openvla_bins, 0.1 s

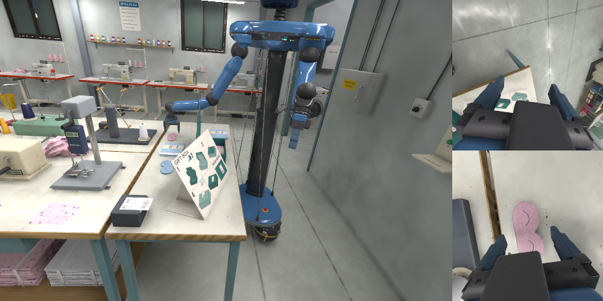R -436 -162 1680, -10 71 70, 99 1 13, 93. L 272 -20 848, -23 97 5, -30 -2 -95, 94. Base. Camera 1487, 7 -90 -44

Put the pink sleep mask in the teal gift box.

127 137 132 127 129 128 252 128 128 128 128 128 128 255 128 128 128
